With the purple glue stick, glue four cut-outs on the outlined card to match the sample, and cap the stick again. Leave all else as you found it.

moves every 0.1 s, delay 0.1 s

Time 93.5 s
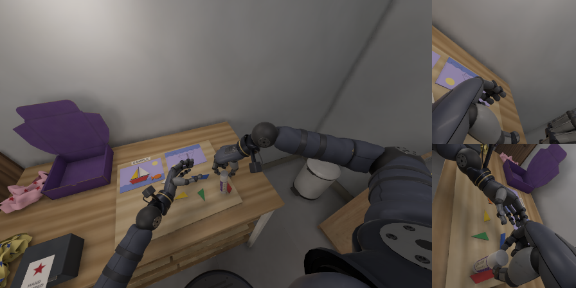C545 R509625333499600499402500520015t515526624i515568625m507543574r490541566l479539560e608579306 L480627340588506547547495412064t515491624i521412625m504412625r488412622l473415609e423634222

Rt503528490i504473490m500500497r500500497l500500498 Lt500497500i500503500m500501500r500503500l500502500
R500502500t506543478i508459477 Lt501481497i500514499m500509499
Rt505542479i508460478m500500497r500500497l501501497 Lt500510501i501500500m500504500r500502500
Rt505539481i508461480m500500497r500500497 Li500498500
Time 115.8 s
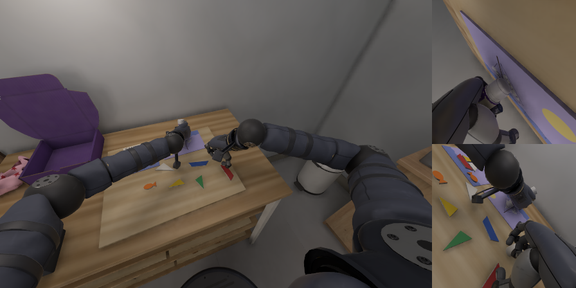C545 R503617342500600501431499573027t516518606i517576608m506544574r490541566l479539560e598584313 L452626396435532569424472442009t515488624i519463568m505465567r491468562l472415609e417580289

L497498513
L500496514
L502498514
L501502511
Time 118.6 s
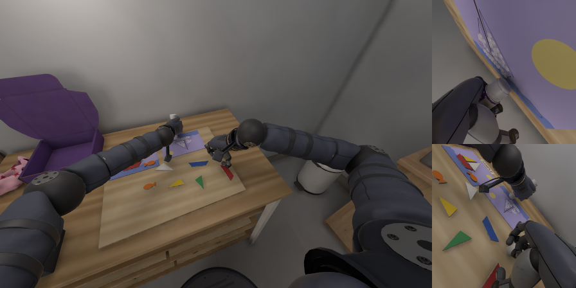C545 R503617342500600500431499573027t516518606i517576608m506544574r490541566l479539560e598584313 L439624402435532569424472442009t515488624i519463568m505465567r491468562l472415609e415579289

L487504495
R500500500 L490503493
R493501497500503500500 L488502494
R483502494500507500500 L488502498
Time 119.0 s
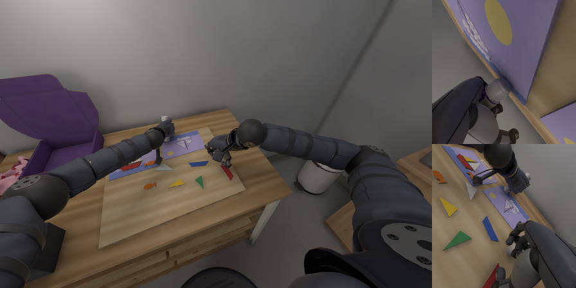C545 R502617342500600500431499573027t516518606i517576608m506544574r490541566l479539560e598584313 L432626400435532569424472442009t515488624i519463568m505465567r491468562l472415609e409578286

R470505489500512500500 L495502503
R460507486500516500500 L504502506
R453510483500519500500 L510501505
R450513482500520499500 L512500503
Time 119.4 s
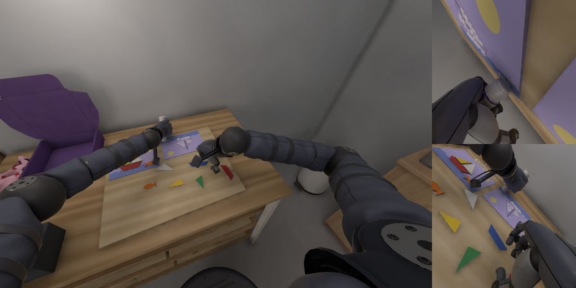C545 R491619338500600500444500583027t516518606i517576608m506544575r490541566l479539560e584590318 L430626401435532569424472442009t515488624i519463568m505465567r491468562l472415609e409578286

R453516483500519499500e433519505 L508495501
R459518485500517500500e443515499 L503489500
R471516489500512500500 L497485498
R483512492500507500500 L494484494
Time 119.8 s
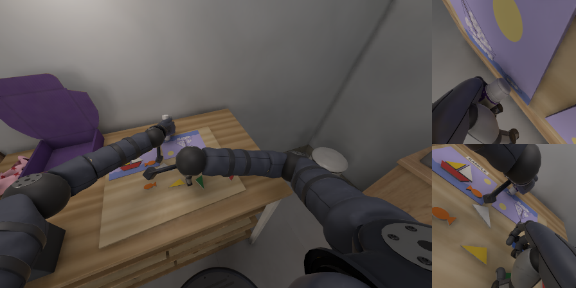C545 R474624332500600500466500594027t516518606i517576608m506544575r490541566l479539560e557599321 L433624401435532569424472442009t515488624i519463568m505465567r491468562l472415609e411577287

R493506496 L485478487
R498502499 L477472481
L470471475
L466473471e461479475
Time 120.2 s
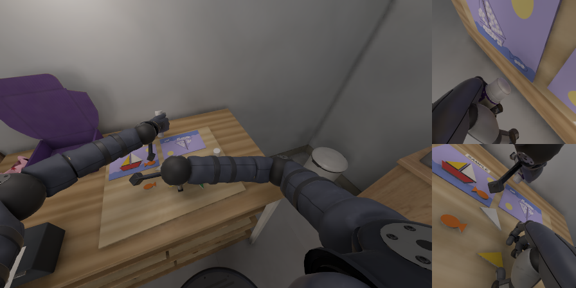C545 R467629329500600500475500597027t516518606i517576608m506544575r490541566l479539560e550601319 L427615396435531569424472442009t515488624i519463568m505465567r491468562l472415609e401572283

L464476470
R501500500 L463478469
L463480469
L462480469
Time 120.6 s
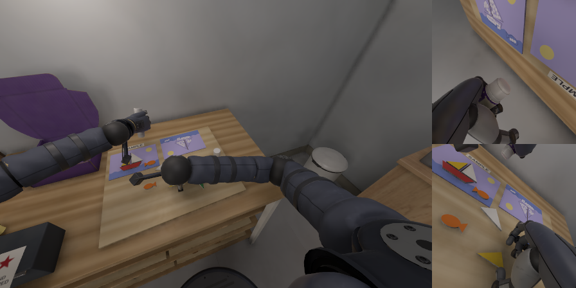C545 R467629329500600500475500597027t516518606i517576608m506544575r490541566l479539560e551601319 L415605385435531570424472442009t515488624i519463568m505465567r491468562l472415609e385564271

L462481468
L462482468
L463483470e479483462
L466485472
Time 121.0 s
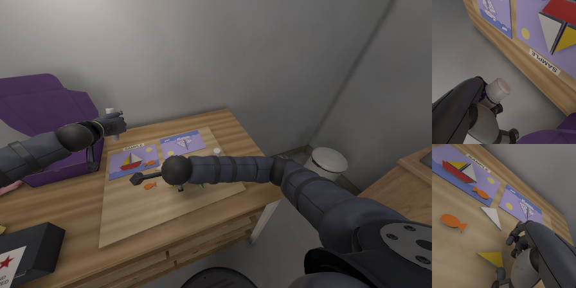C545 R467629329500600500475500597027t516518606i517576608m506544575r490541566l479539560e551601319 L398597372435531569424472442009t515488624i519463568m505465567r491468562l472415609e373559254

L475489479
L484493487
L493497494
L498499499
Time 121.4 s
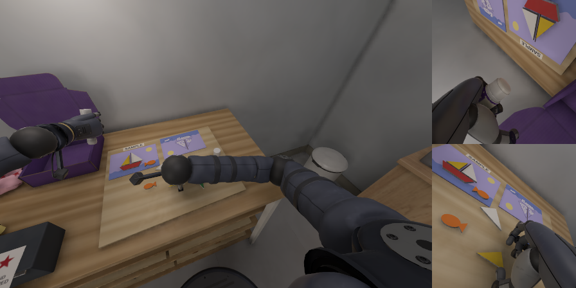C545 R467628329500600500475500597027t516518606i517576608m506544575r490541566l479539560e551601320 L385591361435531570424472442009t515488624i519463568m505465567r491468562l472415609e367554243

hold
hold
R500506500t501504500i500496500
R500512500t501505500i500495500
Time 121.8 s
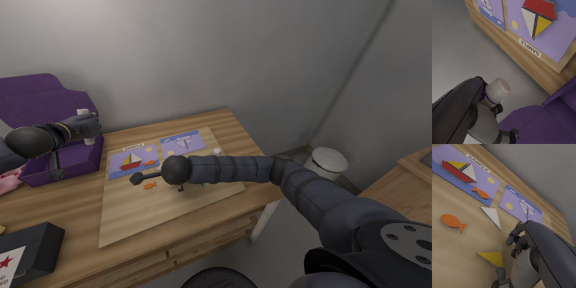C545 R467628329500600500475500597027t516518606i517576608m506544575r490541566l479539560e551601319 L384591361435532569424472442009t515488624i519463568m505465567r491468562l472415609e367554242

R501512500i500495500
R500507500i500495500
R500503500i500495500
Rt500501500i501495500
